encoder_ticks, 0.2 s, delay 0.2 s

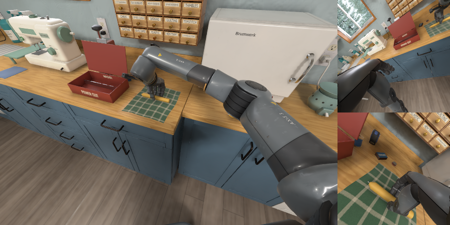R joints 79 27 -59 64 -138 88 -105, 686 -18 904, 0 -1 -100, 88 -47 1, 19, tips 16 28 124, 25 63 125, 6 63 124, -14 61 121. L joints -23 62 66 130 87 -101 10, 342 500 1080, 0 0 -100, -100 0 0, 96, tips 17 13 122, 29 -106 123, 6 -107 125, -18 -107 121. Torso joints 571. Base. Head -8 45. Camera 130 -11 1329, 70 -10 -71, -14 -99 0
2944,2359,1374,2775,473,3054,859,19,16,28,124,25,63,125,6,63,124,-14,61,121,1791,2754,2802,3524,3036,894,2167,96,17,13,122,29,-106,123,6,-107,125,-18,-107,121,571,0,0,2048,1957,2559

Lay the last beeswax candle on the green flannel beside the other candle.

2942,2360,1374,2778,474,3054,860,40,16,18,124,26,75,124,6,75,125,-15,74,121,1791,2755,2802,3524,3036,894,2167,96,17,13,122,29,-106,123,6,-107,125,-18,-107,121,571,0,0,2048,1957,2559
